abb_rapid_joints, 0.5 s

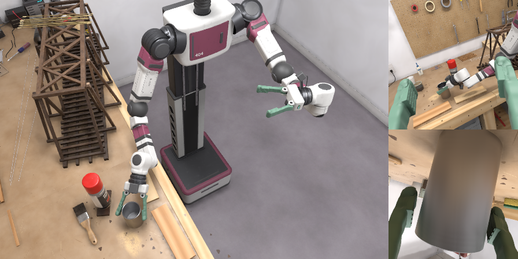R joints 5 29 67 -27 -31 69, 483 -553 76, 67 -56 -50, 64 77 0, 89. L joints 59 11 48 -72 100 -75, 491 -6 438, -34 -94 1, -94 34 0, 100. Torso joints 930. Camera 989 -559 1216, -52 29 -80, 49 87 0
T_ROB_R: MoveAbsJ [4.6,29.3,67.2,-26.8,-31.0,69.0], vmax, fine, tool0;
T_ROB_R: g_MoveTo 89.0;
T_ROB_L: MoveAbsJ [58.6,10.9,48.4,-72.4,100.2,-74.8], vmax, fine, tool0;
T_ROB_L: g_MoveTo 100.0;
Set_torso [929.6];

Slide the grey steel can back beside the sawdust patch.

T_ROB_R: MoveAbsJ [2.8,29.2,71.2,-25.8,-33.1,67.8], vmax, fine, tool0;
T_ROB_R: g_MoveTo 99.6;
T_ROB_L: MoveAbsJ [58.4,10.9,48.7,-72.4,100.2,-74.7], vmax, fine, tool0;
